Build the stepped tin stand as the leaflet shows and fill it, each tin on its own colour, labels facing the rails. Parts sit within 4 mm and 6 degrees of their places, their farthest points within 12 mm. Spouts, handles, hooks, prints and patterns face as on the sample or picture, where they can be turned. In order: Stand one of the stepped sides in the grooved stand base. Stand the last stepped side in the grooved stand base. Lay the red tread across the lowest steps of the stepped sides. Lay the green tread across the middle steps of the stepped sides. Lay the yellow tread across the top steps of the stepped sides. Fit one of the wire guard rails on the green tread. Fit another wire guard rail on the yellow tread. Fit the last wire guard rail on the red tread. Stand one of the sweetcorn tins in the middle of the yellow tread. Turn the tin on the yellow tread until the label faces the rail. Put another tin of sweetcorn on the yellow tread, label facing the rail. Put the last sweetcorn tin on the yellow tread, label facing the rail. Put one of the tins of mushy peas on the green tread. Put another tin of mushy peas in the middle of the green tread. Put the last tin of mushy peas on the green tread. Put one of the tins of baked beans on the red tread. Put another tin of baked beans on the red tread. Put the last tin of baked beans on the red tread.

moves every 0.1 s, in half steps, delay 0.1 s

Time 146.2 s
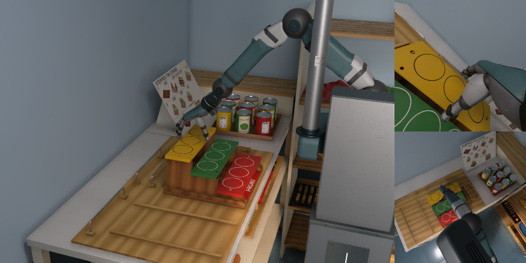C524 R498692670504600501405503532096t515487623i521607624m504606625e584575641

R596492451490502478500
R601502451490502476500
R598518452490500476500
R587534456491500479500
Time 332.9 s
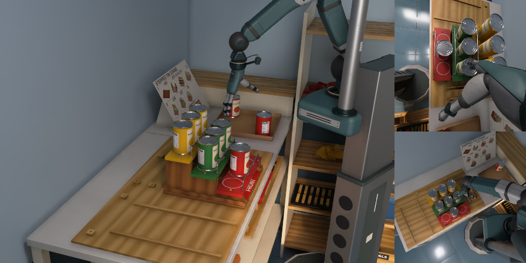C524 R548666696555580525427560467096t520487623i526641600m504645609e611555700

R506518580500538500500
R506518580500538500500
R506518580500538500500
R506518580500538500500
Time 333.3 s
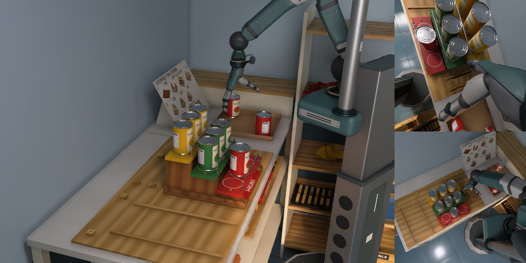C524 R550670713560580508421560489096t520487623i526641600m504645609e610556706

R504518580499538502500
R504518580499536502500
R504516580500536500500
R504516580500538500500
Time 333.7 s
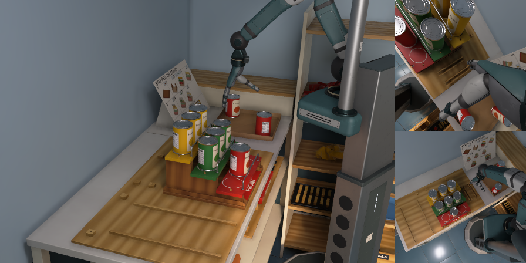C524 R551673729560580491421560512096t520487623i526641600m504645609e608558714

R502518579500538500500
R502518579500538500500
R502518579501538503500
R502518579501538503500
